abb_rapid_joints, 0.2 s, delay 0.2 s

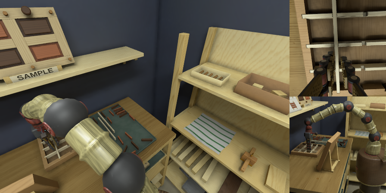R joints 4 29 20 68 0 62 17, 726 -48 64, -1 0 -100, -35 -94 1, 13. Torso joints 123. Base. Camera 22 114 771, 38 -71 -59, -88 -48 1
MoveAbsJ [3.9,29.5,20.4,67.8,-0.2,62.3,16.7], vmax, fine, tool0;
g_MoveTo 13.3;
Set_torso [123.2];
Set_base [0.0,0.0,0.0];

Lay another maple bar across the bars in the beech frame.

MoveAbsJ [8.5,22.8,22.4,74.5,-1.3,60.5,12.7], vmax, fine, tool0;
Set_base [0.1,-0.1,0.0];
